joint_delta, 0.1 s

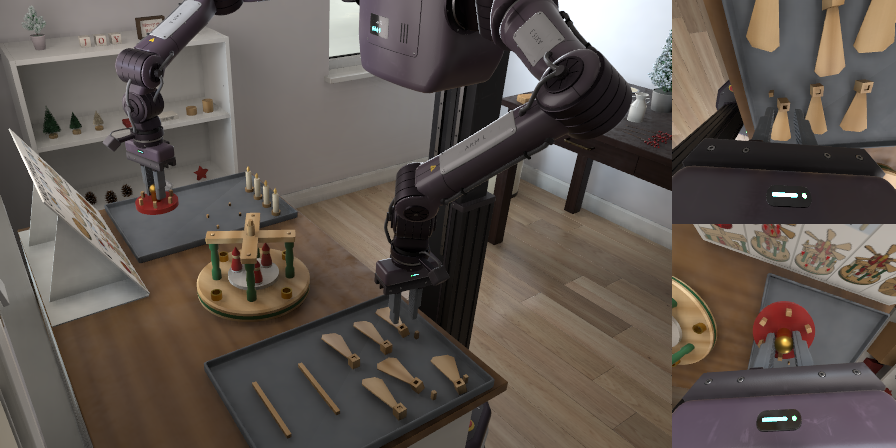R joints 83 38 -112 67 -63 4 -81, 558 -298 142, 1 0 -100, 37 -93 1, 24. L joints 69 64 -123 113 -43 -26 29, 286 274 56, 0 -1 -100, 98 -21 0, 28. Torso joints 909. Base. Camera 884 911 747, -49 -71 -50, -83 56 2

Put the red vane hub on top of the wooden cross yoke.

R512503532584463466602476 B500500500
